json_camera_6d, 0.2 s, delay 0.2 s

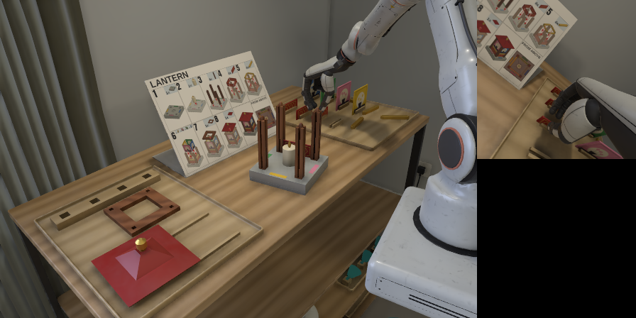R 281 -191 1360, 4 83 55, -72 -36 59, 17, tips 21 47 176, 33 85 178, 9 85 178, -14 57 94, -30 55 84. Base. Camera 585, -6 -87 -49
{"arm": {"position": [0.281, -0.191, 1.360], "rotation": [-0.694, 0.418, -0.586, -0.719, -0.360, 0.594], "gripper": 0.017, "thumb": [0.021, 0.047, 0.176], "index": [0.033, 0.085, 0.178], "middle": [0.009, 0.085, 0.178], "ring": [-0.014, 0.057, 0.094], "little": [-0.030, 0.055, 0.084]}, "base": [0.000, 0.000, 0.000]}

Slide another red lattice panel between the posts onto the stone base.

{"arm": {"position": [0.282, -0.171, 1.372], "rotation": [-0.694, 0.418, -0.586, -0.719, -0.362, 0.594], "gripper": 0.017, "thumb": [0.021, 0.047, 0.176], "index": [0.033, 0.086, 0.178], "middle": [0.009, 0.085, 0.178], "ring": [-0.014, 0.057, 0.094], "little": [-0.030, 0.055, 0.084]}, "base": [0.000, 0.000, 0.000]}
